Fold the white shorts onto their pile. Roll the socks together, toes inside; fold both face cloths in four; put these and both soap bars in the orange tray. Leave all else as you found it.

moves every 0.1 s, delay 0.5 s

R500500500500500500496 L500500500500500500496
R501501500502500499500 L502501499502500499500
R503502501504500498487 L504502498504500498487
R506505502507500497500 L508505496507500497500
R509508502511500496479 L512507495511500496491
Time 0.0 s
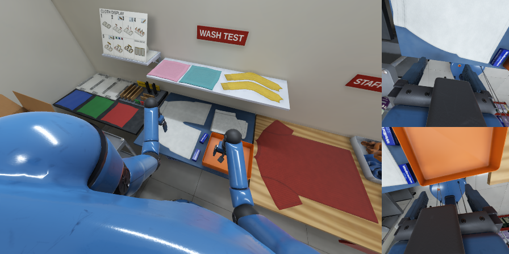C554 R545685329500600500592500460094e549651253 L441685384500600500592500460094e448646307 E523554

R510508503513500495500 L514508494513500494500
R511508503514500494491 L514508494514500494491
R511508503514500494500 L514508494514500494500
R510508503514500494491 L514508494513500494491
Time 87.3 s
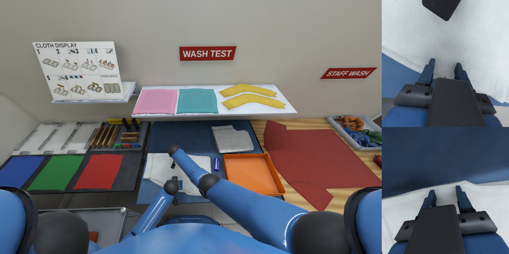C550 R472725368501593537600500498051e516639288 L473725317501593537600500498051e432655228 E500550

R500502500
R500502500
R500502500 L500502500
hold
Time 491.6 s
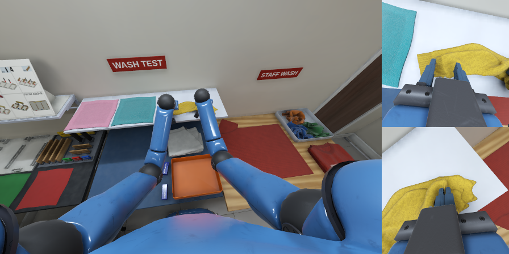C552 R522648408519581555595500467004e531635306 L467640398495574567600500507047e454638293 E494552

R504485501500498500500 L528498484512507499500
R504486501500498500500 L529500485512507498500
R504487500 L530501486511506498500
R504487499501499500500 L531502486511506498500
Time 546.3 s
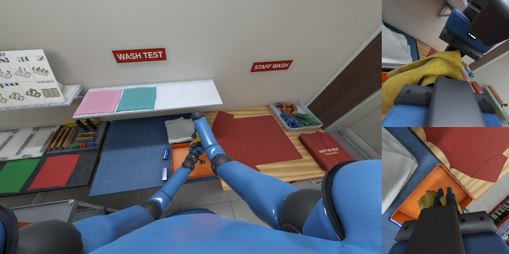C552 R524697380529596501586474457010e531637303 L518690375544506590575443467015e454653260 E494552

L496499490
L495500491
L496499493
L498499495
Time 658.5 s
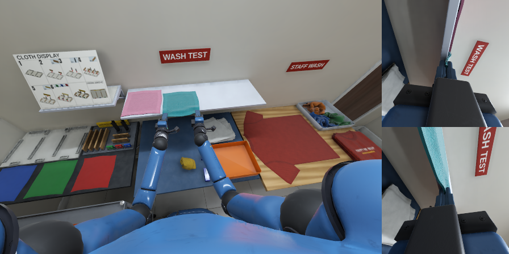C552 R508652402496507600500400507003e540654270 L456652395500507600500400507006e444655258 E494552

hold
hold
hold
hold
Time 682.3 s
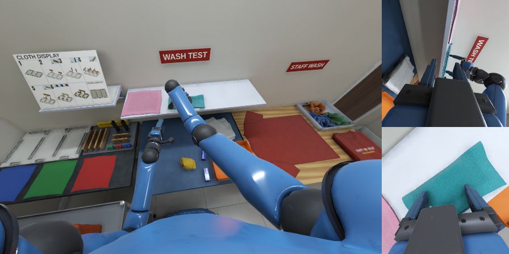C552 R486647423522582553592500462092e510607322 L454649375508514599501401514044e441657239 E494552

hold
R500501499
hold
R500501500
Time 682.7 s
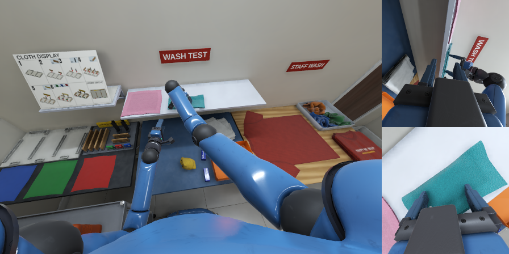C552 R486647423522582553592500462092e510607322 L454649375508514599501401514044e441657239 E494552

R501501500
R501501500
hold
R500501500
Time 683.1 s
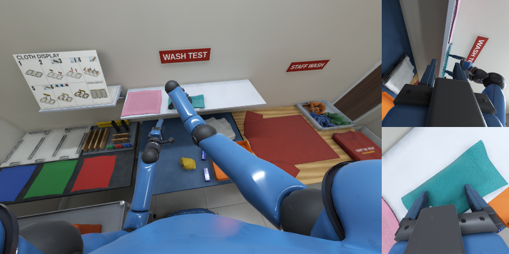C552 R486648423522582553592500462092e510607322 L453649375508514599501401514044e441657239 E494552

hold
hold
hold
hold
R500502500
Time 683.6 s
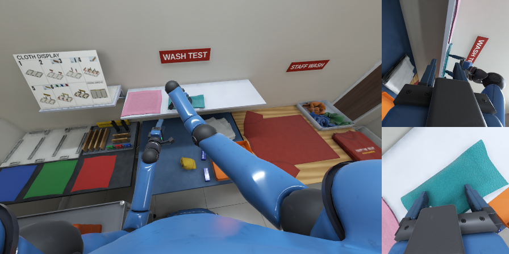C552 R486648424522582553592500462092e510607322 L454649375508514599501401514044e441657239 E494552

R500502501500496499500
R500501502499492500500
R500502503499488500500
R500502504500485500500
R500502503500484500500
R501502503500483500500
R501502502500483500500
R500503502500483500500
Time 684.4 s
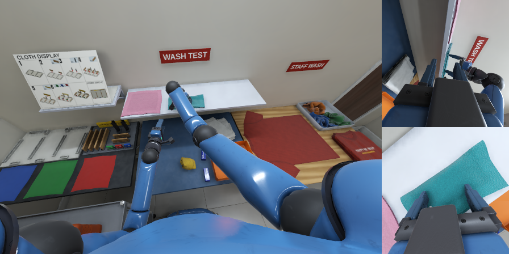C552 R486648424519582554594500467092e511608322 L454649375508514599501401514044e441657239 E494552

R500502502500483500500
R500502501500483500500
R500503501499484500500
R501503501499484500500
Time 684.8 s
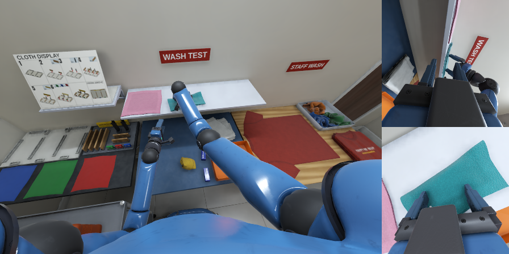C552 R486648425506582557600500490092e515614321 L454649375508514599501401514044e441657239 E494552

R500503500500483500500
R501503500500483500500
R501503499500483500500
R501503499500483500500
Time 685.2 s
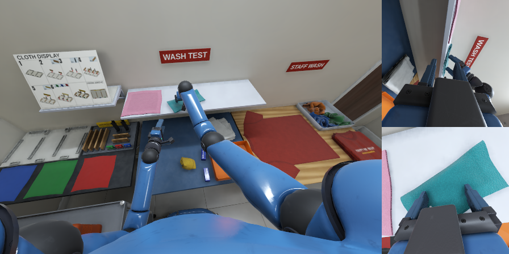C552 R485648426491582557599500516092e520617320 L454649375508514599501401514044e441657239 E494552

R500503498499483500500
R501503498499483500500
R501503497500483500500
R501503497500483500500
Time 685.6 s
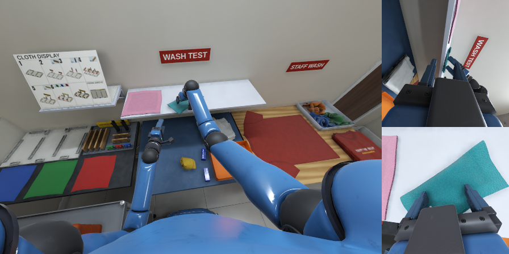C552 R486649426478582553592500539092e524618321 L454649375508514599501401514044e441657239 E494552

R501503496499484499500
R501503496499484499500
R501503496500483500500
R501503495500483500500
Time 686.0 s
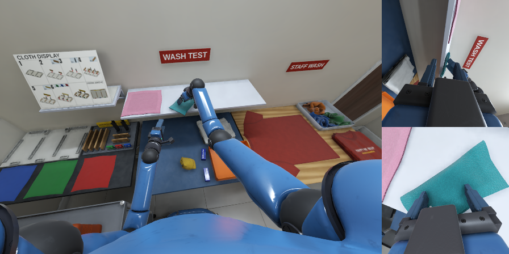C552 R486649425465582545579500561092e528617323 L453649375508514599501401514044e441657239 E494552

R501503494499483500500
R502503495499484500500
R502503496500487500500
R500503497500491499500
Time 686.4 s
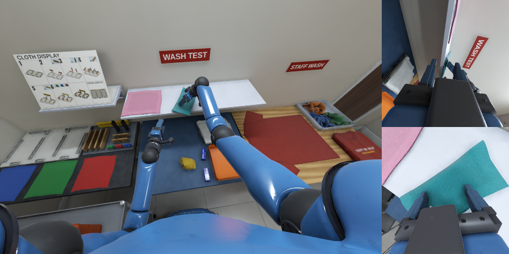C552 R486649423455582536562500578092e530613326 L453649375508514599501401514044e441657239 E494552

R500503498
hold
hold
L506501504501500500500
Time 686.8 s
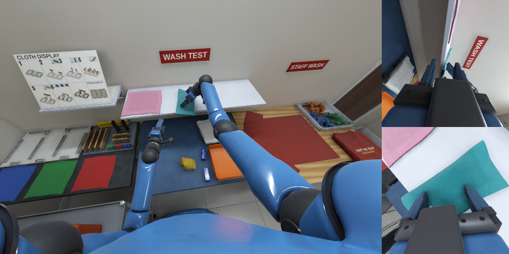C552 R487649421448582523541500591092e533608330 L453649375508514599501401514044e441657239 E494552

L512503509501500500504
L520504513501499500500
L526504516501499500507
L529504516502499500500
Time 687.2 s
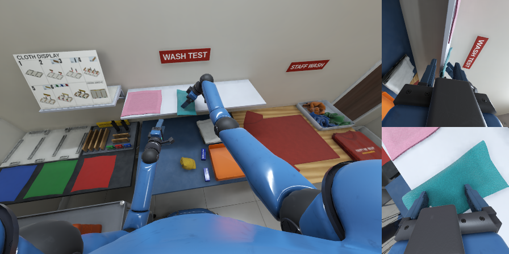C552 R487649420446582520534500594092e533606331 L454649375508514599501401514044e441657239 E494552

L530504515502498500509
L531503512502498500500
L531502510
L532501509501499500500
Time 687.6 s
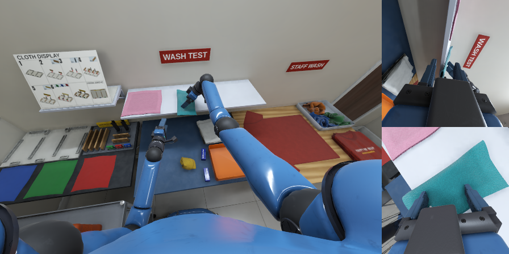C552 R487649421446582520534500594092e533606331 L459650378507513599501401513044e441657242 E494552

L533501509502498500500
L531501510502498500500
L526500512501498500500
L517499514501498500500
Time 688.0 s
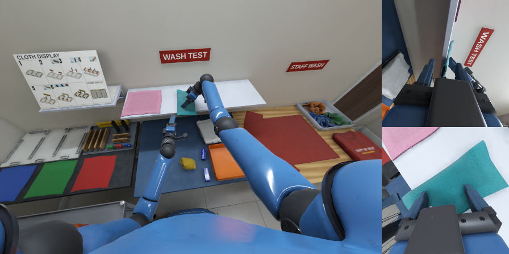C552 R487649420446582519534500594092e533606331 L472652384505510599501400510053e444656251 E494552

L508500514
L503501509
hold
hold
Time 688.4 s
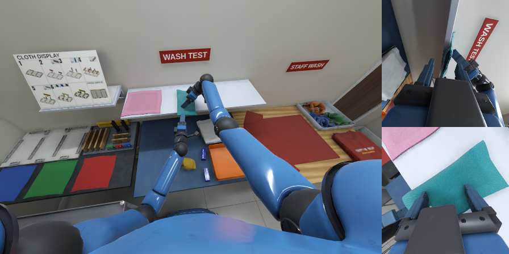C552 R487649420446582519534500594092e533606331 L486652388502507600501400507053e450654258 E494552

hold
L500499502
L500499504499499500500
L499499506
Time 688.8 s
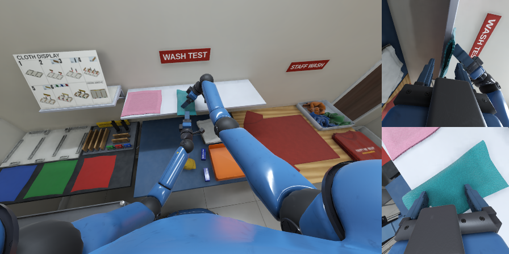C552 R487649420446582519534500594092e533606331 L491652393500506600501400506053e454652264 E494552

L499499506
L499499505500500499493
L499499505
L499500506
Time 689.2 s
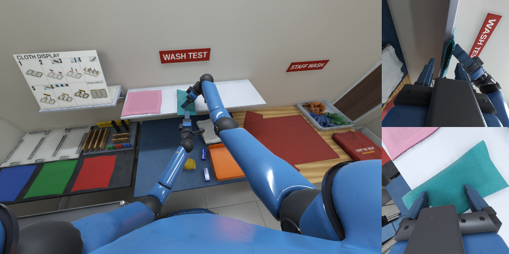C552 R487649420446582519534500594092e533606331 L491652394500507600501400507053e454652265 E494552

L499500506
L500500506
L500500506499500500490
L499500506
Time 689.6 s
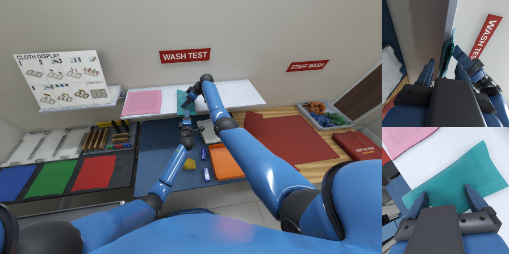C552 R487649420446582519534500594092e533606331 L491652396499507600500400507050e455652267 E494552

L499499505500500500490
L500498503
L500498501500500500492
hold
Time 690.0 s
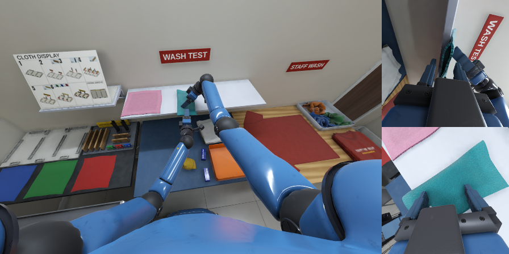C552 R487649420446582519534500594092e533606331 L491652399500507600500400507039e455651269 E494552

L500499500
L500500500500500500483
L500500500
hold
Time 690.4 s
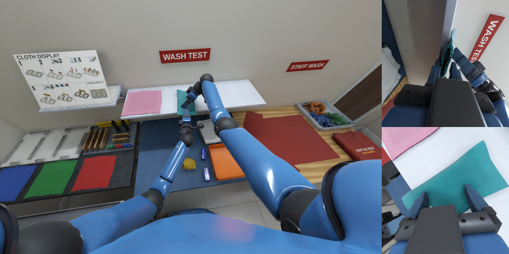C552 R487649420446582519534500594092e533606331 L490651401500507600500400507019e456650270 E494552

hold
L500500501
hold
hold
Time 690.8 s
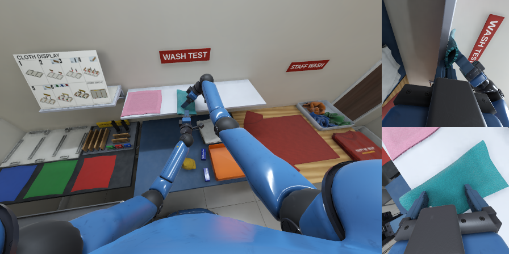C552 R487649420446582519534500594092e533606331 L490651401499508600500400508007e456650270 E494552

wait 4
L500500501
hold
hold
hold
R501498499
R502492500500499500497
R505486501
R508480501500500500490 L501498500499500501500
R512480500500500500493 L501495499497500501500
R516482500500500500494 L500493499496500500500
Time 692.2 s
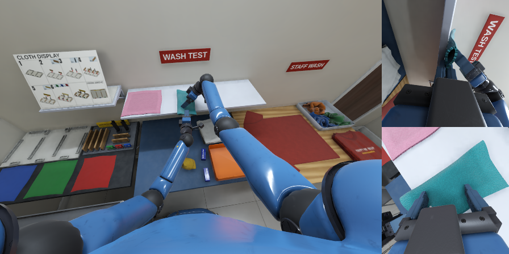C552 R487649420446582519534500594092e533606331 L490651401499508600500400508007e456650270 E494552

R520483499 L500491500496500500500
R524484499500500500486 L500487500496500500500
R526487499 L500484500495500500500
R525490498500500500480 L501482500495500500500
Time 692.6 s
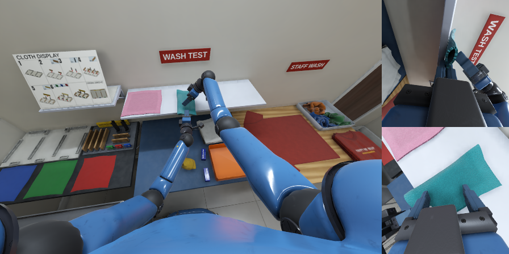C552 R489643420446582519533500594082e534605331 L491650401499508600500400508007e456650270 E494552

R523492498 L500481501495499500500
R522494499500501501494 L499481501493499500500
R521495499500502502500 L500480501492500499500
R519495499500503502494 L500478502491500499500
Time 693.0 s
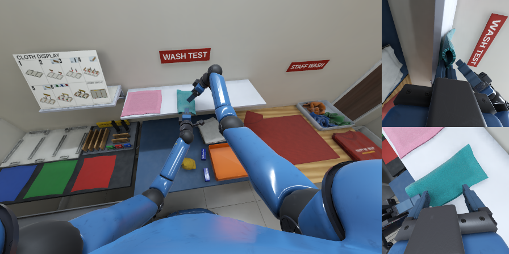C552 R498635420446582519533500594083e539605332 L491646401499514599500401514007e456650271 E494552

R518496500501503501500 L500476503490500500500
R518496500501503501493 L500475503490500500500
R517497499500503502500 L499475503490500500500
R516498498500503502495 L499474503490500500500
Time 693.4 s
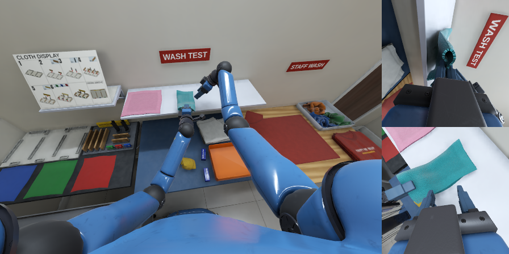C552 R509632420446582520534500594057e544606331 L490638401499523597500403523007e458648275 E494552

R514499498501502502500 L500475503490500500500
R512500498501501501494 L500476503491500500500
R512501498500501501500 L499476503491500500500
R511502497500500501495 L499476504490500500500
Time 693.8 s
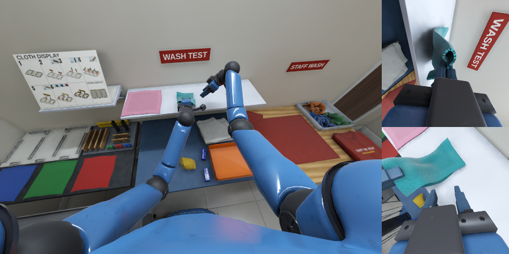C552 R517630419445580523538500592044e549609330 L491628402499537593500407537007e461643283 E494552

R509503497501500501500 L499476504490500500500
R509504497501500501495 L500476504491500500500
R508503498500500501500 L500476504491500500500
R506503499500500501500 L500476504491500500500
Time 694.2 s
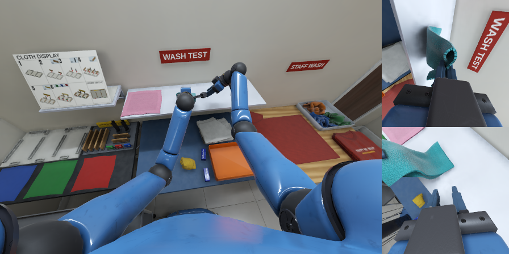C552 R524629419444579525541500591033e552611329 L490617404499550587500413550007e465635294 E494552

R504503500 L499477503491500499500
R503503500500500500496 L499480503492500499500
R502502500 L499484503494500500500
R502502499 L499488503496500500500
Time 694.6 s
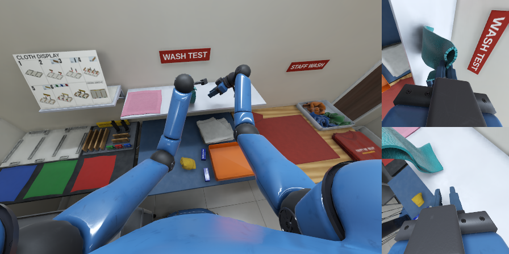C552 R528631417442577526542500591023e555613327 L490606406499562579500421562007e468623304 E494552

L500493501497500500500
hold
L501500499500500500500
hold
